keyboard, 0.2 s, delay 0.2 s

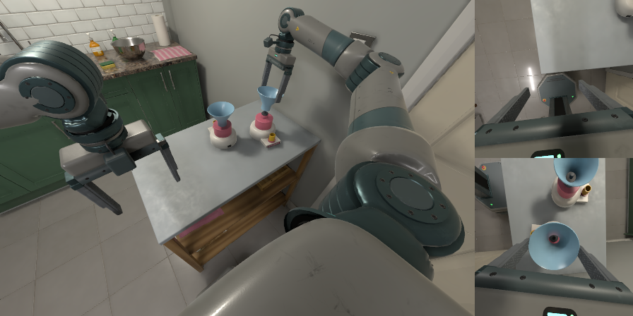R 152 380 725, -14 99 -6, -38 0 92, 121. L -211 348 199, 0 100 0, 79 0 62, 128. Base. Camera 618, 0 76 66, 100 0 0

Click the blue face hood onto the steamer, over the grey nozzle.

R> d1 f12 w1 x10
